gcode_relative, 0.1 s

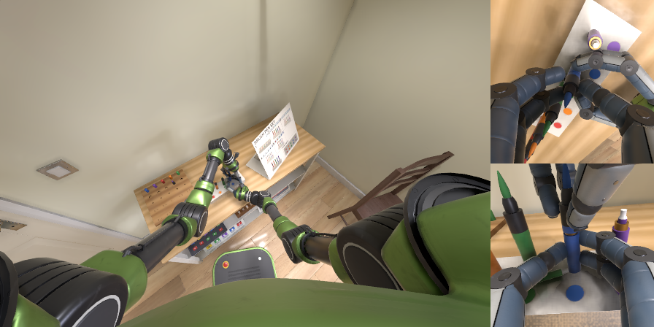R 564 7 65, 88 46 -11, 46 -89 0, 8, tips 0 -12 144, 12 13 146, -12 13 146. L 569 7 112, 8 11 -99, -63 -77 -14, 12, tips 0 15 145, 12 -16 146, -12 -12 146. Base. Camera 104 -11 939, 53 -8 -84, -15 -99 0

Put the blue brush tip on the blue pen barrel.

T1 G91 G1 X0.0 Y0.0 Z0.0 A0.0 B0.0 C0.0 S0.0
T2 G91 G1 X0.5 Y-0.1 Z0.2 A-0.1 B-0.1 C10.4 S23.3
T2 M100 (index) 0.0 0.9 0.0
